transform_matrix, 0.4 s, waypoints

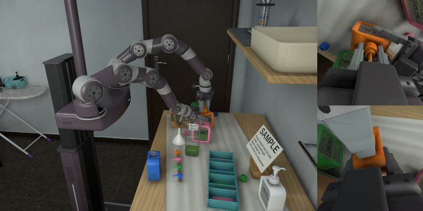R 546 275 84, 72 47 -51, 55 -84 1, 58. L 552 283 135, 1 0 -100, -78 -63 -1, 32. Base. Camera 518 -1069 742, -16 90 -40, 99 17 -3
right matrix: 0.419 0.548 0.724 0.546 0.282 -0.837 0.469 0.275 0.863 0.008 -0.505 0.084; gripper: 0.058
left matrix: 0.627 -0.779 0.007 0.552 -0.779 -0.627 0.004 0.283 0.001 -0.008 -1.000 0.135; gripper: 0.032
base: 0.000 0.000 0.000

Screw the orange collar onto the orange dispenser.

right matrix: 0.411 0.572 0.710 0.546 0.284 -0.821 0.496 0.276 0.866 -0.001 -0.499 0.083; gripper: 0.048
left matrix: -0.274 -0.962 0.003 0.551 -0.962 0.274 -0.001 0.284 0.000 -0.003 -1.000 0.135; gripper: 0.000
